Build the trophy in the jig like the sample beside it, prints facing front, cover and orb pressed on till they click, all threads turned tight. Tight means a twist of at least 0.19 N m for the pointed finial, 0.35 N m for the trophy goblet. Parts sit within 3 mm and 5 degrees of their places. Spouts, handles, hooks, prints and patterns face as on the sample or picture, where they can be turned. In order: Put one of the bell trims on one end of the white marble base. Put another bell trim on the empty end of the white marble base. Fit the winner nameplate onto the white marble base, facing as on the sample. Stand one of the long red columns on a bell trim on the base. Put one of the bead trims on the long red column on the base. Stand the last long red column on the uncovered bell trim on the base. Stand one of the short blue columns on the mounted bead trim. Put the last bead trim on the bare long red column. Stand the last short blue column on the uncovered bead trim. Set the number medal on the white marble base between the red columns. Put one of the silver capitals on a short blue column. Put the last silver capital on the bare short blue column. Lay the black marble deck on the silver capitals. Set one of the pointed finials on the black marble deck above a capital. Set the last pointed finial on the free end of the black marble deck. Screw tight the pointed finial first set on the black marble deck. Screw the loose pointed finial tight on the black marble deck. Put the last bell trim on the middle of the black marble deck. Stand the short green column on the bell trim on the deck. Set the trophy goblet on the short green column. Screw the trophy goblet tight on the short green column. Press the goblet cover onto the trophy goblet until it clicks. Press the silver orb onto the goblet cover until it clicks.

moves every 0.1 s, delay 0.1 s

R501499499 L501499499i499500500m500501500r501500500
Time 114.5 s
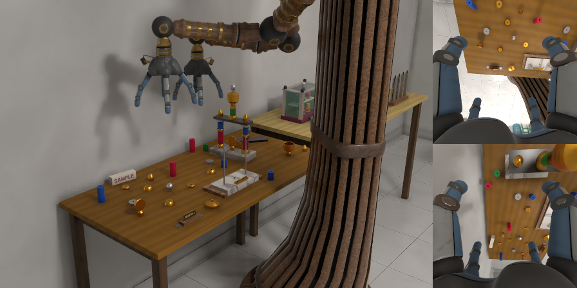C521 R476669852500600500516500401195t500390679i609500679m500609679r391500679e580603846 L450643740500600500484500599195t500610679i610500679m500390679r390500679e554578752

R503501493501501501500t500506500i494500500m500494500r506500500 L499500494500502501500t500494500i494500500m500506500r506500500
R506505484502503503500t500512500i489500500m500489500r511500500 L496501485501505501500t500488500i488500500m500512500r512500500
R509510474503506506500i489500500m500489500r511500500 L493502474502509502500t500488500i488500500m500512500r512500500
R511513463504507508500t500509500i489500500m500489500r511500500 L489503465502512503500t500491500i489500500m500511500r511500500
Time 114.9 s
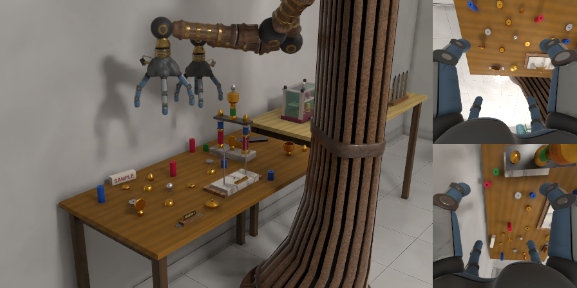C521 R477671848497600502512502401182t500399679i601500679m500601679r399500679e582604844 L449643736499600501490499599182t500601679i601500679m500399679r399500679e553579750

R513515457504508509500t500506500i489500500m500489500r511500500 L487504459501514503500t500494500i489500500m500511500r511500500
R513517457503509510500t500505500i489500500m500489500r511500500 L485504459501514503500t500495500i489500500m500511500r511500500
R513518458503509510500t500505500i489500500m500489500r511500500 L485504460502514504500t500495500i489500500m500511500r511500500
R513517458503508509500t500507500i489500500m500489500r511500500 L486504461502514504500t500493500i489500500m500511500r511500500
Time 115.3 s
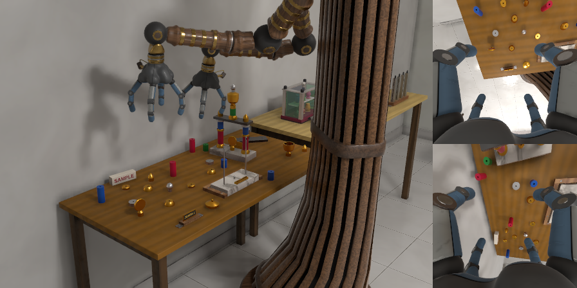C521 R482678830483598509498509400161t500407679i588500679m500588679r412500679e596605837 L442645719495600503511497599160t500592679i588500679m500412679r412500679e547584742

R510512469499517508500t500508500i489500500m500489500r511500500 L486504460501514504500t500492500i489500500m500511500r511500500
R505505486493531507500t500508500i489500500m500489500r511500500 L486503460501514505500t500491500i489500500m500511500r512500500e485508480
R502500497490539506500t500508500i489500500m500489500r511500500 L486504459501514505500t500491500i488500500m500512500r512500500e485507480
R501499499489541505500t500509500i489500500m500489500r511500500 L486504459500514505500t500491500i488500500m500512500r512500500e484507478
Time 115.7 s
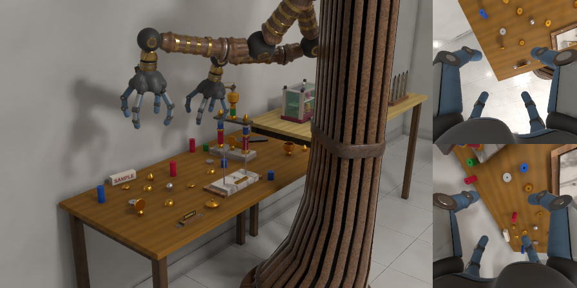C521 R485683820475596513463503407139t500416679i576500679m500576679r424500679e604606829 L436647702490599507533497594138t500583679i575500679m500425679r425500679e541589733

R501499499489541505500t500509500i488500500m500488500r512500500 L490503470498523505500t500491500i488500500m500512500r512500500e490510477
R501499500490540505500t500509500i488500500m500488500r512500500 L496500487496538505500t500491500i488500500m500512500r512500500
R491503496493528500500t500509500i488500500m500488500r512500500 L501499497494546505500t500491500i488500500m500512500r512500500
R475510489497508493500t500511500i487500500m500487500r513500500 L502499500494548504500t500489500i488500500m500512500r512500500
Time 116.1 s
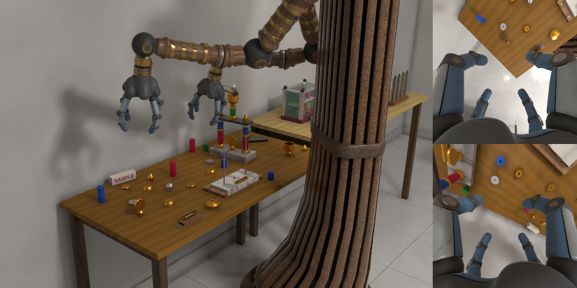C521 R484683820477596513417487446115t500427679i562500679m500562679r438500679e606610814 L432648691487599508571503570113t500572679i561500679m500439679r439500679e537593722

R463514483499495488500t500512500i487500500m500487500r513500500 L501500500494549504500t500488500i487500500m500513500r513500500e502512478
R460514481499491486500t500512500i487500500m500487500r513500500 L500501499494549504500t500488500i487500500m500513500r513500500
R461513481499491487500t500513500i487500500m500487500r513500500 L500501499495548504500t500487500i487500500m500513500r513500500
R464512481499492488500t500513500i487500500m500487500r513500500 L502500498495546504500t500487500i487500500m500513500r513500500e501508482
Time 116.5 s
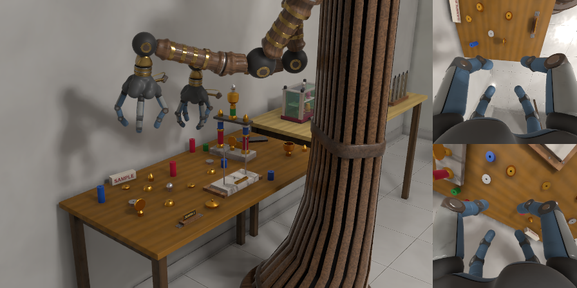C521 R469689813493599509419500442086t500442679i547500679m500547679r453500679e582617804 L431648692487599507599512502084t500558679i546500679m500454679r454500679e539600712

R467512482499493488500t500513499i494500499m500494499r506500499 L503498498495544504500t500487500i494500500m500506500r506500500
R468512482498493488500t500513499i494500499m500493499r506500499 L503498500495544504500t500487500i494500500m500506500r506500500
R467513483498493489500t500513500i496500500r504500500 L502499500495545504500t500490499i498500499m500502499r502500499
R464513482497492489500t500503499i492500498m500492498r508500498 L501500499494547504500t500491496i483500494m500517494r517500494e498504487
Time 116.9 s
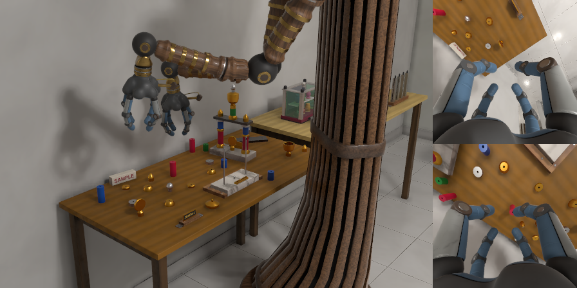C521 R454696805511599506427512433060t500458679i538500679m500537679r462500679e553618789 L432648692487599508576515437058t500541679i537500679m500463679r463500679e541604704

R468510485497487490500t500499500i499500500m500500501r501500500e438482487 L501500499494548504500t500497500i498500500m500502500r501500500
R482504492495472494500t500503500i499500500m500500501r501500500e466489501 L501500499494547504500t500495499i493500498m500507498r507500498
R497500499491459498500t500512497i487500495m500488495r513500495e491497505 L502499499495546504500t500486494i483500491m500517491r517500491
R503498499489453499500t500501500i501500500m500501500r499500500 L504497500495547504500t500499501i505500502m500495502r495500502
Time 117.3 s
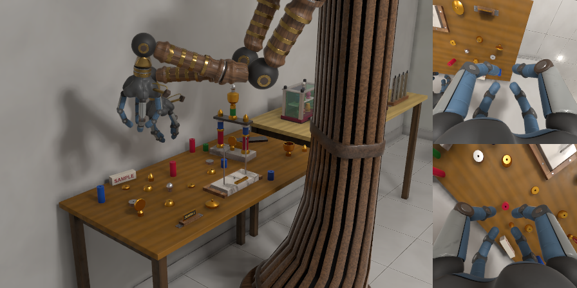C521 R443700800523597505455515412053t500462679i534500678m500535679r466500678e530612782 L431649691488599508514509401044t500534678i529500677m500471677r471500677e541606698

R503498500489452499500t500501500i499500500m500498499r501500500 L503498499494547504500i509500503m500491503r491500503
R502499499489453499500t500497502i508500503m500507503r492500503 L501499499494546504500
R501500499490453498500i504500502r496500502 L500500499495546504500e497501492
R500500499490453498500 L500500498495547504500
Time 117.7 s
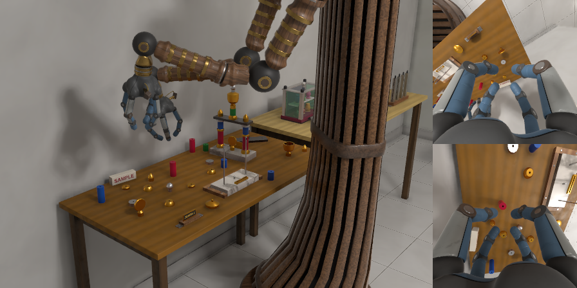C521 R444699800522597505525499403048t500465679i533500678m500532678r467500678e531612785 L432648692488599507445500416048t500534679i534500678m500466678r466500678e541607692

R501499499489453498500 L501500499495546504500
R502499500491461499500 L502499499496537504500
R502499500493471499500 L502499499497527503500
R502498499495476499500 L502499499497522502500
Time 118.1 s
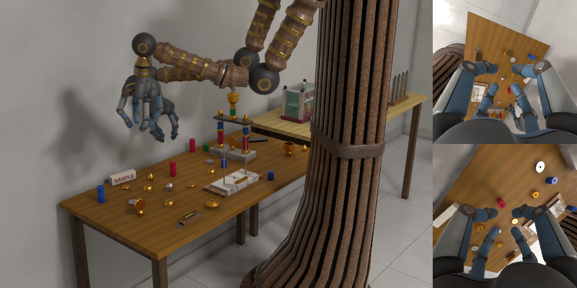C521 R444700800522597505577485439050t500465679i534500679m500534679r466500679e531613786 L432648692487599508407491464049t500535679i535500678m500465679r465500679e541608688

R501498499495477499500 L501499499498520502500
R501499499495479499500 L501499499498516502500e496500486
R501499500496483500500 L501499499499512501500e495501476
R501499499497486500500 L501499498499509501500e495500473
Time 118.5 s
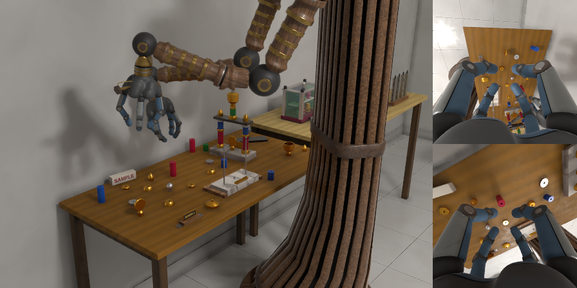C521 R444700800522597505593480469050t500465679i534500679m500534679r466500679e531613787 L432648692487599508401488491050t500535679i535500679m500465679r465500679e541608684

R500499499498490500500e497499511 L502499499500507501500e495499474
R500498499499494500500e497499518 L502499498500507501500e495499474
R502499501499496500500e498499518 L504498492500506501500e496499474
R502499500498496500500e497498516 L506495486500504501500e498499473
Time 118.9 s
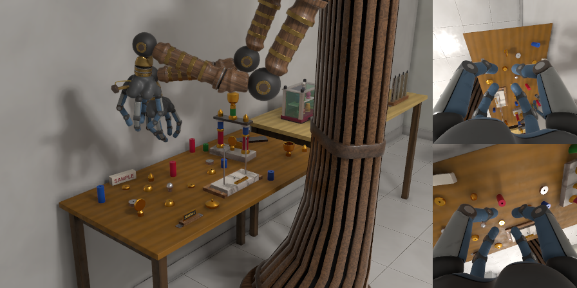C521 R443699800522597505596479483050t500465679i534500679m500534679r466500679e531613792 L432648691487599508401487504050t500535679i535500679m500465679r465500679e540609672

R501499499498495500500e496498516 L507494482500504500500e499499472
R501498499499495500500e496498516 L507494480500504500500e499498472
R501499500499495500500e496497516 L507494480500503501500e500497471
R501499499498495500500e495496518 L508494480500503500500e501496470
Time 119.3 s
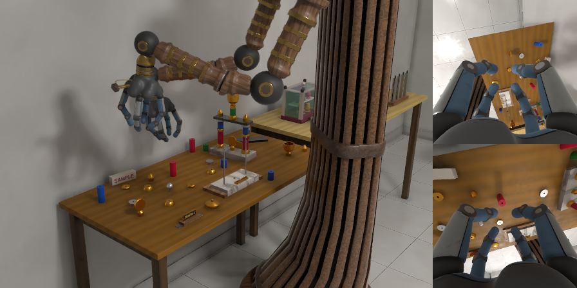C521 R443699800522597505597479490050t500465679i534500679m500534679r466500679e531613798 L434646683486599507401486509050t500535679i535500679m500465679r465500679e542609661

R501499499498495500500e494496519 L508494479500504500500e501495469
R501499501499495500500e494495520 L508493479500504500500e501494467
R502499500498494500500e494495520 L509492477500504501500e501492463
R502499500498493500500e493494521 L509492475500505501500e502490460
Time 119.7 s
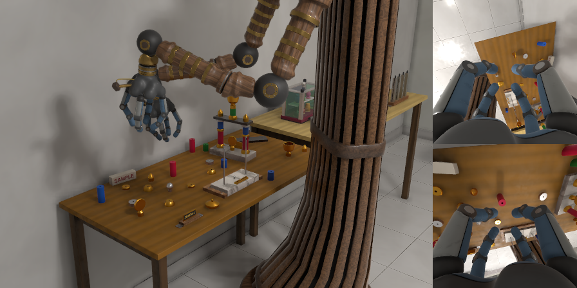C521 R443700800522597505598478499050t500465679i534500679m500534679r466500679e531611806 L438643675486599508402485515050t500535679i535500679m500465679r465500679e544608648

R501499500498493500500e491492523 L509492473500505500500e502488458
R501499499498492499500e489490526 L510491470500505500500e503484454
R501499500497491499500e488488529 L511490468500506501500e505480449
R501498500497490500500e485484533 L512489465499507501500e506474444
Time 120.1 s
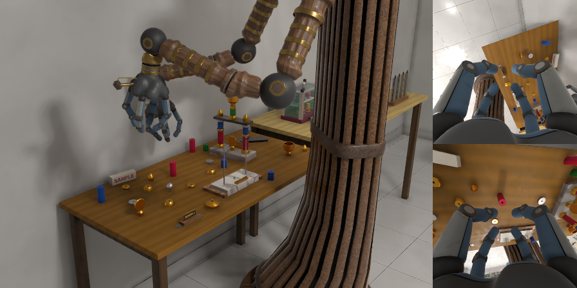C521 R443700799522597506597478511050t500465679i534500679m500534679r466500679e529609816 L442640662485598508404483523050t500535679i535500679m500465679r465500679e547603630

R501498499497488500500e481478538 L513488462499507501500e507465438
R501498500496487499500e475472540 L514488461500507500500e508458437
R501499500496487499500e471469538 L513488463500507500500e507455441
R500498500496487499500e468465534 L511489467500506501500e505451446
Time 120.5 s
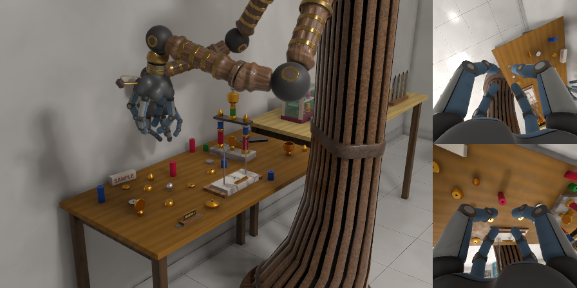C521 R444700800522597506593477530050t500465679i534500679m500534679r466500679e522600832 L448636646484598507407482533050t500535679i535500679m500465679r465500679e553590604

R500498500496488499500e465461529 L507492479501499500500e501459461
R499498500496489499500e461457524 L502495492502490499500e495475481
R501491502497493500500e467458523 L499497500504480498500e495496499
R505471506498502502500e490468529 L499498501506467497500
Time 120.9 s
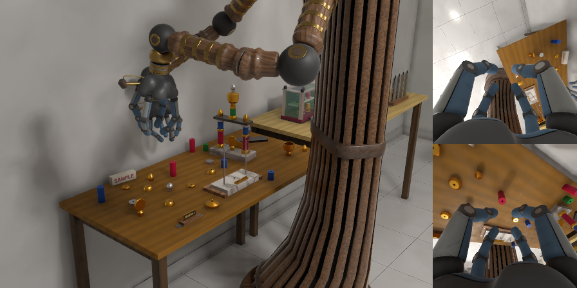C521 R444700800522597506585478547050t500465679i534500679m500534679r466500679e508584845 L450634639484598508405482526050t500535679i535500679m500465679r465500679e555574587

R509456508500510504500 L506493499505462496500
R512450508501513504500 L520482494502471495500
R512450507501513504500 L529472488500481494500
R510450507501513503500 L531470485499485493500e503481483
